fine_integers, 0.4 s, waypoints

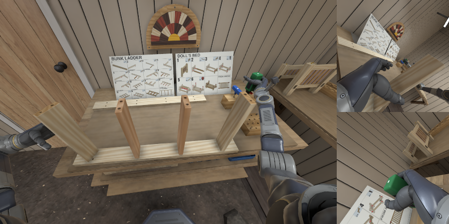R 756 -549 1022, 96 29 0, 29 -96 -1, 48, tips 15 14 124, 21 77 125, 4 77 125, -12 79 122, -28 69 109. L 417 388 1006, -32 -95 0, -95 32 -5, 96, tips 15 10 123, 21 -104 125, 4 -103 125, -12 -104 122, -28 -103 103. Base. Head -4 45. Camera 115 -6 1395, 70 -5 -71, -7 -100 0
75643,-54868,102215,-20544,-3013,-20599,4775,1518,1419,12444,2064,7674,12527,403,7714,12542,-1211,7857,12171,-2780,6936,10899,41672,38772,100553,9332,-13745,10096,9600,1465,972,12339,2072,-10355,12477,385,-10307,12511,-1229,-10369,12197,-2827,-10266,10325,0,0,0,-702,7840

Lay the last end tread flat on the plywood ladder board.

75737,-54796,102294,-20542,-3000,-20602,3361,1518,2154,12445,2062,6865,12526,404,6909,12542,-1209,7058,12174,-2781,7193,10900,41662,38699,100577,9467,-13690,10192,9600,1505,1023,12379,2074,-10456,12460,389,-10305,12489,-1220,-10375,12209,-2832,-10278,10329,4,85,2,-690,7902
